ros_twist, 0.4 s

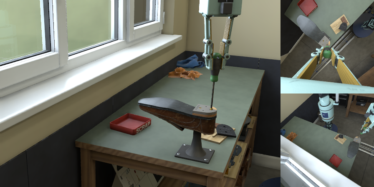R 590 603 1145, -1 0 -100, -95 -33 1, 31. Base. Camera 692 1875 1429, 12 -94 -31, -99 -13 2

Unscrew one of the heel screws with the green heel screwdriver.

twist: {linear: {x: -0.002, y: -0.004, z: 0.000}, angular: {x: 0.00, y: 0.01, z: 1.52}}
gripper: {position: 0.000}
cmd_vel: {linear: {x: 0.000, y: 0.000}, angular: {z: 0.000}}
